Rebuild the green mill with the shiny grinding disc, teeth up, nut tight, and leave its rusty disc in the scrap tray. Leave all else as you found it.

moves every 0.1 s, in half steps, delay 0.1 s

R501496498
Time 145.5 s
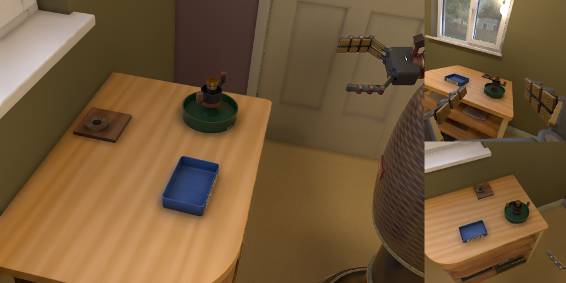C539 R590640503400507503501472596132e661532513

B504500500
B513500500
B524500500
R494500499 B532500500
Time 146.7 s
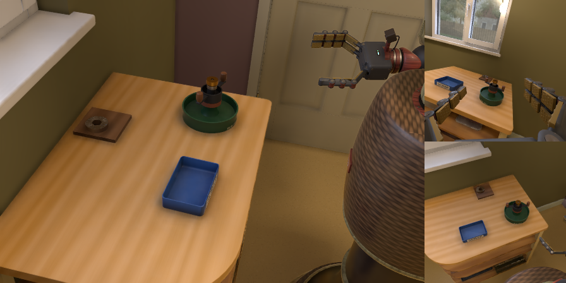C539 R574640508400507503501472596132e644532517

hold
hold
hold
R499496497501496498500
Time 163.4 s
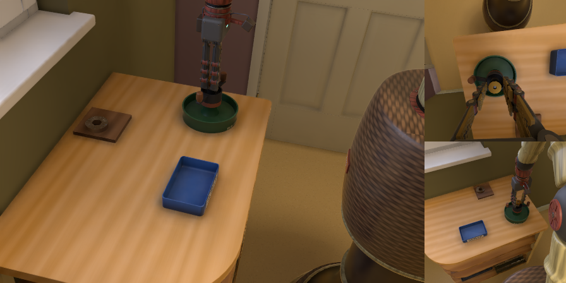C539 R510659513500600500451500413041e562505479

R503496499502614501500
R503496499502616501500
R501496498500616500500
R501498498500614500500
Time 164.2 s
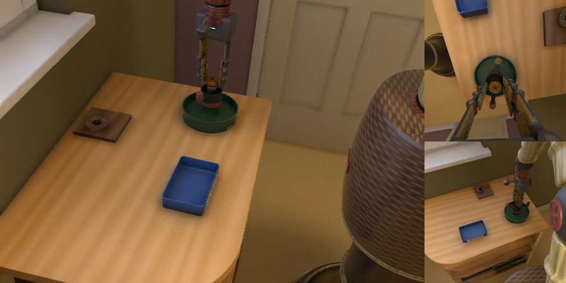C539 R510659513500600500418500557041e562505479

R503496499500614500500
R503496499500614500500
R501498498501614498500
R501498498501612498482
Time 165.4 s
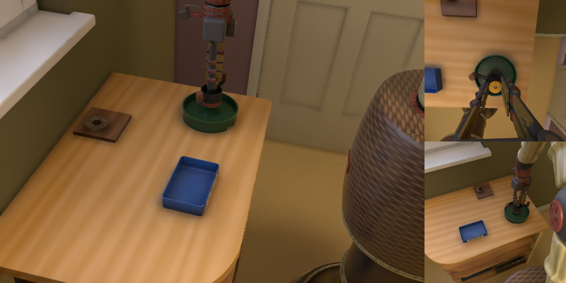C539 R510659513501600500509500600030e562505479

R501496498499386502490
R501496498499386502500
R501496498497386501500
R501496498498384499500
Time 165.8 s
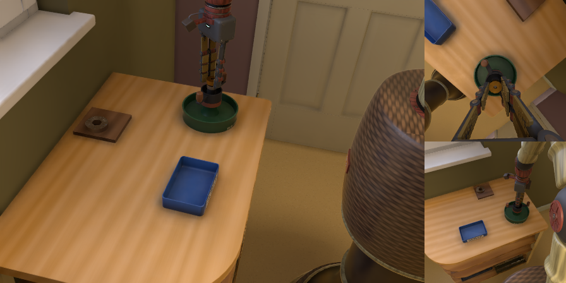C539 R510659514500600501427500568030e562505478

R501496498498384499500
R502496496498386499500
R502496496498386499500
R502496496498386499500
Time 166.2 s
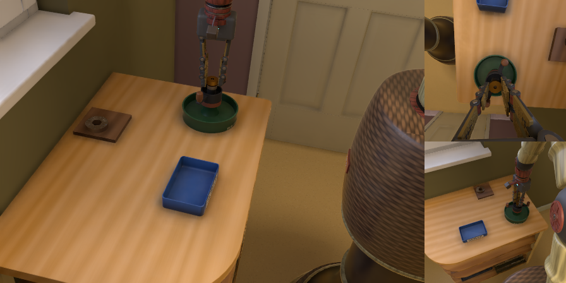C539 R510659514500600501400500502029e563505478

R502496496498384499500
R502496496498384499500
R502496496499386497500
R502496496499386497500
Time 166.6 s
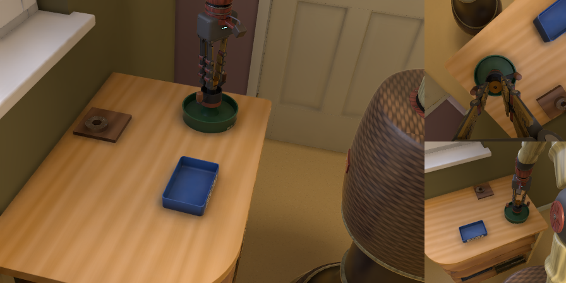C539 R510659514499600501439500421029e563505478

R502496496499386497500
R502496496499384497500
R502496496499384497500
R504496497499384497500
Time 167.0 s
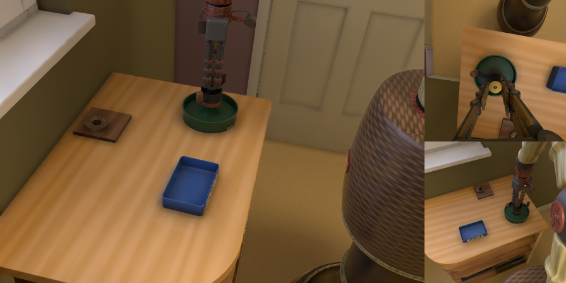C539 R510659514499600500518500402029e563505478

R504496497499386497500
R504496497499386497500
R504496497501384498500
R504496497501384498500
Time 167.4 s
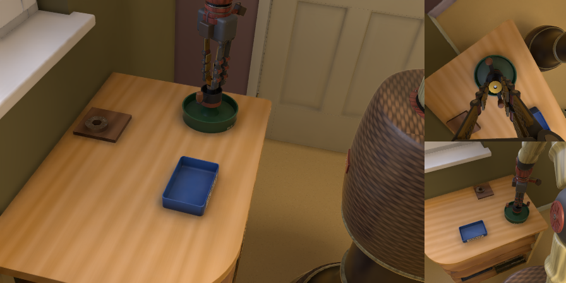C539 R510659513499600500585501447029e563505478

R504496497501386498500
R504496497501386498500
R503496499501384498500
R503496499501388498500
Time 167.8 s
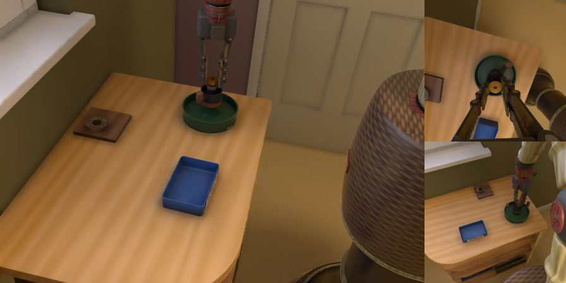C539 R510659513500600500596500527029e563505478

R503496499501408498500
R503496499500434500500
R503496499500466500500
R501496498501488498500
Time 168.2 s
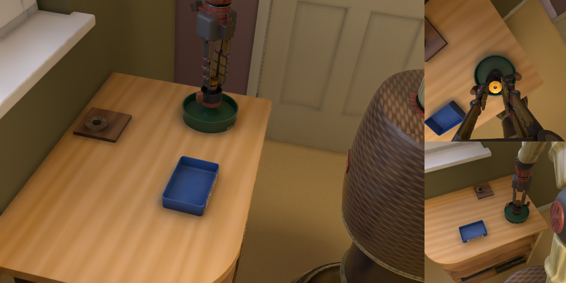C539 R510659513500600500572500570029e563505478

hold
hold
R503496499500502500511
R503496499500508500500
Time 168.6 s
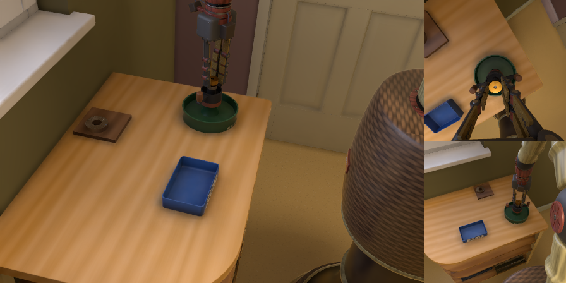C539 R510659513500600500571500570029e563505478

R503496499501530498500
R503496499501554498500
R501496498500582500500
R501496498502604501500
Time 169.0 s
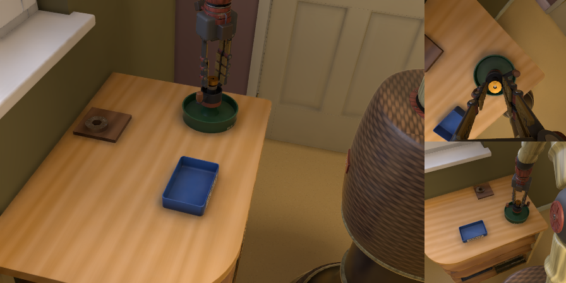C539 R510659513500600500592500540040e563505478

R501498498503614499500
R501498498501614498500
R501496498500614500500
R500496500502614501500
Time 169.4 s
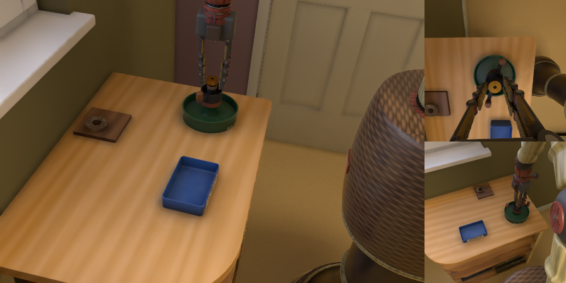C539 R510659513501600500592499460040e563506478

R503496499502616501500
R501496498500616500500
R501496498500614500500
R501496498500614500500
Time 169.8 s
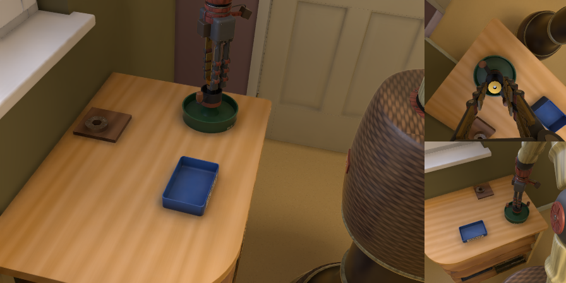C539 R510659513500600500532500405040e563506478

R503498499500614500500
R503496499501616498500
R501496498501616498500
R501496498502614501500
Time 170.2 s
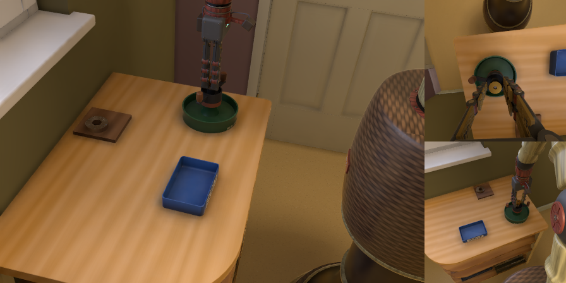C539 R510658513501600500451500413040e563506478

R501498498502614501500
R503496499500614500500
R501496498500614500500
R503498499500616500500
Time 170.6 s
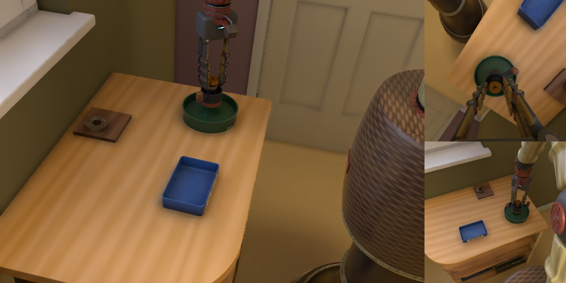C539 R510658513500600500403500477040e563506478

R501498498500616500500
R501496498501614498500
R501496498503614499500
R504496497502614501500
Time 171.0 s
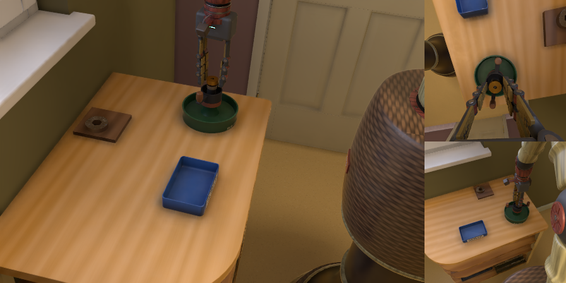C539 R510659514501600500417500556040e563506478

R504496497502616501500
R503496499500616500500
R501498498500614500500
R501498498500610500482
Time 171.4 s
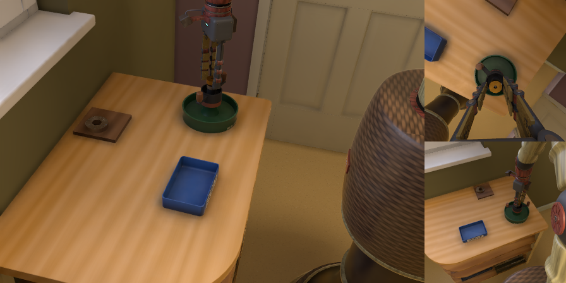C539 R510659513500600500486500599040e563506478

R501496498502590501500
R501496498502566501500
R501496498500534500500
R501496498500504500500
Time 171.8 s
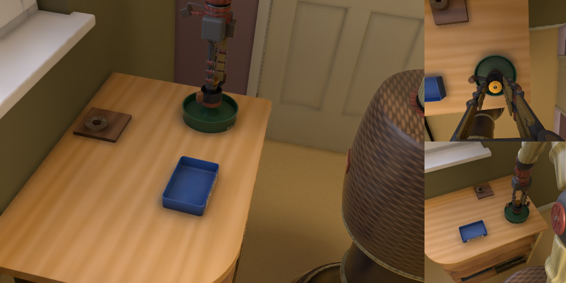C539 R510659513500600500534500594038e563506478

R501496498500474500500
R501498498500448500500
R501496498500420500500
R501496498500400500500
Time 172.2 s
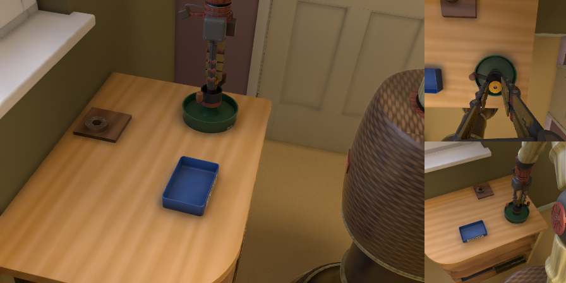C539 R510659513500600500501500600030e563506478

R501496498500392500490
R501496498500390500500
R501496498500390500500
R501496498500390500500
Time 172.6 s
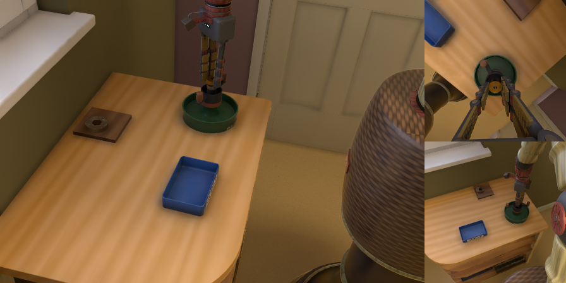C539 R510658514500600500430500571030e563506478

R501496498498390499500
R502496496498390499500
R502496496498390499500
R502496496498388499500
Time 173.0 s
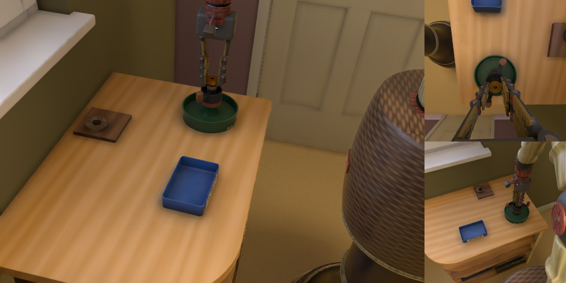C539 R510658514500600501400500500029e563506478

R502496496498388499500
R502496496498390499500
R502496496498390499500
R502496496498390499500
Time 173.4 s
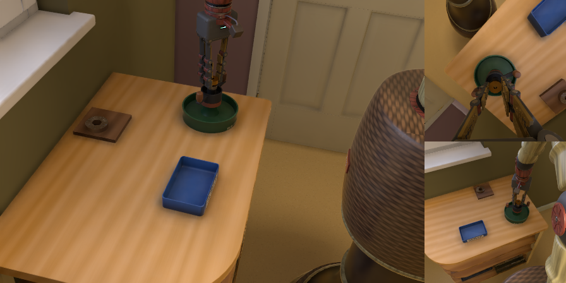C539 R510658514500600501431500428029e564506478

R502496496498390499500
R502496496499390497500
R502496496499390497500
R504496497499390497500
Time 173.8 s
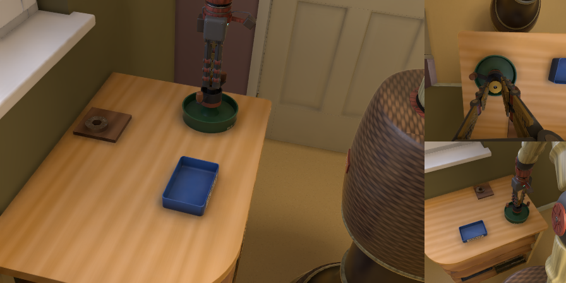C539 R510658514499600500503500400029e564506478

R504496497499390497500
R504496497499388497500
R504496497499388497500
R504496497499390497500
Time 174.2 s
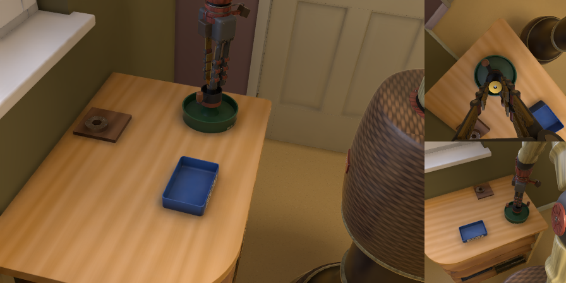C539 R510658513499600500574501433029e564506478

R504496497499390497500
R504496497499390497500
R503496499501390498500
R503496499501392498500
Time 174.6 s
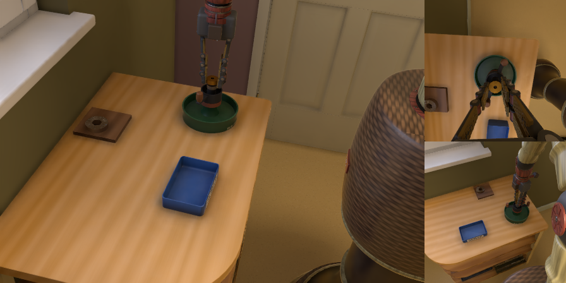C539 R510658513499600500600501506029e564506478

R503496499501402498500
R503496499501416498500
R501494498501436498500
R501492498501456498500
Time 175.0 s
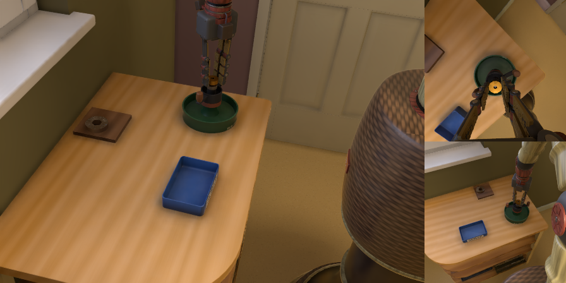C539 R510658513500600500578500562029e564506478

R501490498501476498500
hold
hold
R502496496500500500500
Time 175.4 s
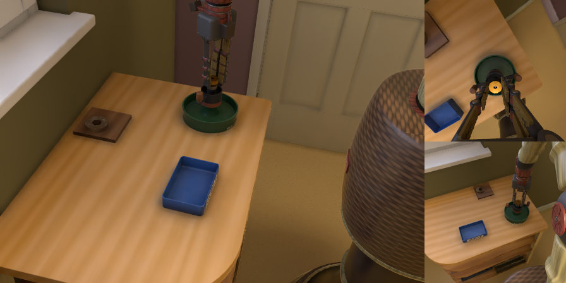C539 R510658513500600500571500570029e564506478

hold
hold
hold
R501496498
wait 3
R501496498500500500511
R501494498500502500500
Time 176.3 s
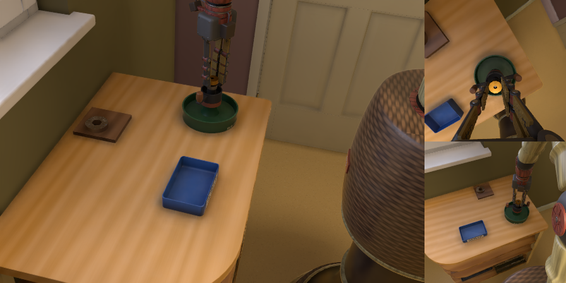C539 R510658513500600500571500570029e564506478

R501492498501508498500
R501490498501530498500
R501490498501554498500
R503490499500582500500
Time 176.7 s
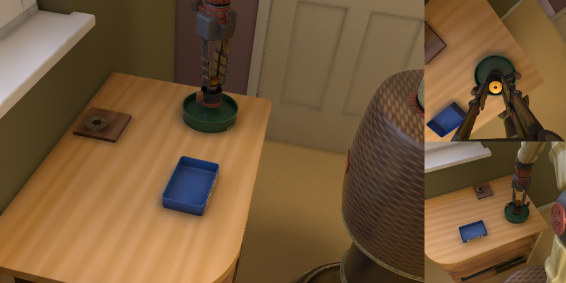C539 R510658513500600500584500554039e564506478

R503490499500602500500
R505492498500614500500
R504500497501616498500
R501500498501616498500
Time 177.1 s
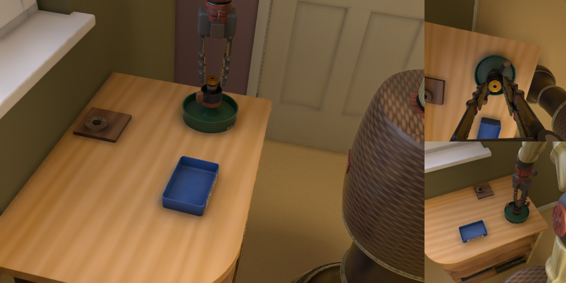C539 R511657513500600500598500479041e564505478

R499500497501614498500
R501498498502614501500
R503496499502614501500
R503496499500616500500
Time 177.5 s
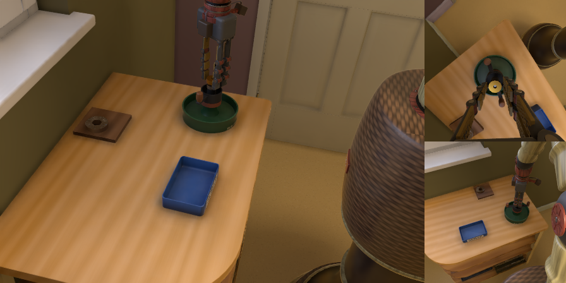C539 R510658513500600500551500414041e564506477

R501498498500616500500
R501498498500614500500
R501496498501614498500
R503496499501616498500
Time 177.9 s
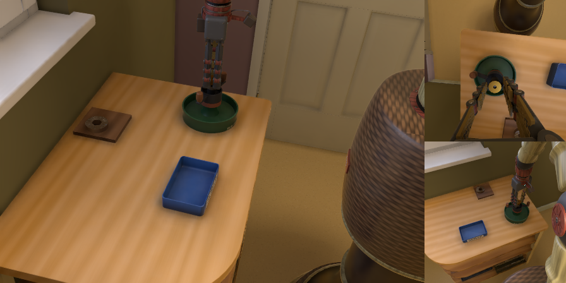C539 R510658513500600500471500404041e564506478

R503498499500616500500
R503498499502614501500
R501496498502614501500
R502496496500614500500
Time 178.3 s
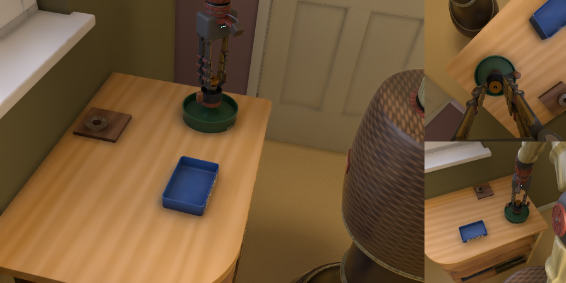C539 R510658513500600500409500458041e564506477

R501498498500614500500
R501498498500616500500
R501498498500616500500
R503496499502614501500
